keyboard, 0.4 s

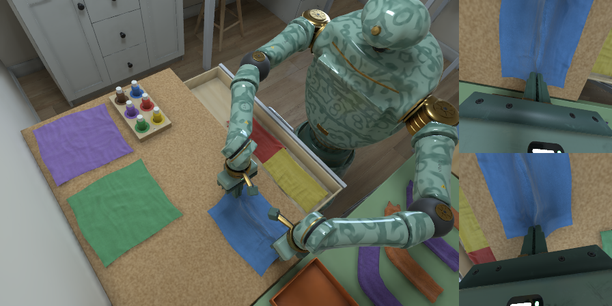R 109 790 345, 10 98 -15, -79 -1 -61, 2. L 228 787 196, -11 98 13, 79 1 62, 2. Base. Camera 1636, 9 85 52, 99 -11 0

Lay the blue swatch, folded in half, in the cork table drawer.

R> d12 r55 w19 L> d12 r55 w19
